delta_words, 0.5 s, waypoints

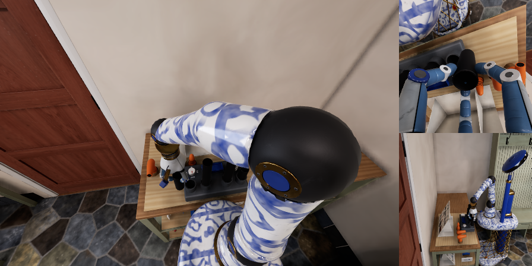R -87 548 281, 4 100 -3, -76 5 64, 34, tips 0 -25 146, 22 13 146, -21 12 146. Base. Camera 779, 0 73 69, 100 0 0

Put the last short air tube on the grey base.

R right 44 down 2 away 6 tipnear 1 cw 1 tipright 1 close 15t500515494i480489490m519490490
